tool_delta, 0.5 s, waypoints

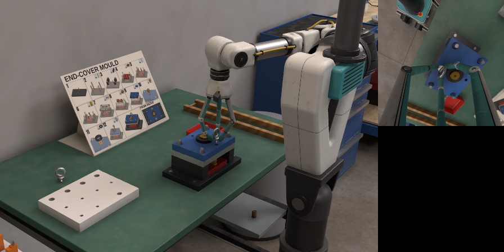R 110 745 1530, 1 100 0, -79 0 61, 17, tips 0 -14 199, 15 8 199, -12 7 199. Base. Camera 1735, 1 42 91, 100 -3 0

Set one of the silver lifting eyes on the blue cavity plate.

R498500505500500500485t500506498i492495497m507495497 B500500500
